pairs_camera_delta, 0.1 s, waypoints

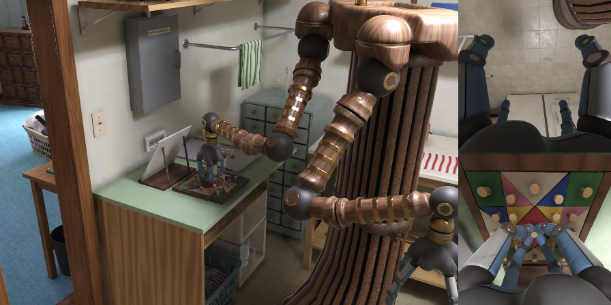R -80 124 2047, -1 92 39, -96 10 -26, 8, tips 0 -14 180, 13 0 179, 0 14 179, -15 0 179. L 534 382 1204, -1 92 40, -23 -39 89, 195, tips 0 110 179, 110 0 179, 0 -110 179, -110 0 179. Base. Camera 959, 1 -92 -39

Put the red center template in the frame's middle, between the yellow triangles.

R: rotation rx=+0.2 ry=+0.8 rz=+0.2 grip=-8 thumb thumb_x=+0 thumb_y=+5 thumb_z=-3 index index_x=-6 index_y=+0 index_z=-4 middle middle_x=-1 middle_y=-7 middle_z=-3 ring ring_x=+6 ring_y=+0 ring_z=-3 | L: position x=+0 y=+0 z=+0 rotation rx=-0.2 ry=+0.0 rz=-0.1 | base forward=+0 left=+0 turn_left=+0.0
